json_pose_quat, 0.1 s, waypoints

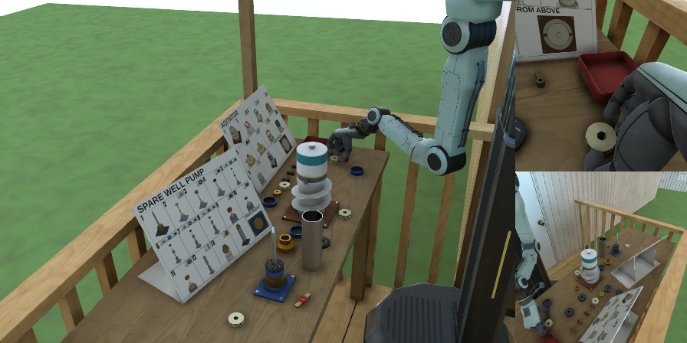R 471 -282 15, 30 25 -92, 64 -77 0, 30, tips 21 22 131, 22 90 132, 8 53 89, -14 49 80. Base. Camera 261 1517 994, 25 -83 -50, -96 -26 -4
{"arm": {"position": [0.471, -0.282, 0.015], "rotation": [0.070, -0.921, -0.335, -0.187], "gripper": 0.030, "thumb": [0.021, 0.022, 0.131], "index": [0.022, 0.090, 0.132], "middle": [0.008, 0.053, 0.089], "ring": [-0.014, 0.049, 0.080]}, "base": [0.000, 0.000, 0.000]}

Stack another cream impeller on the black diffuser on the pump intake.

{"arm": {"position": [0.471, -0.282, 0.007], "rotation": [0.069, -0.920, -0.336, -0.187], "gripper": 0.029, "thumb": [0.021, 0.022, 0.129], "index": [0.022, 0.090, 0.130], "ring": [-0.014, 0.048, 0.080]}}
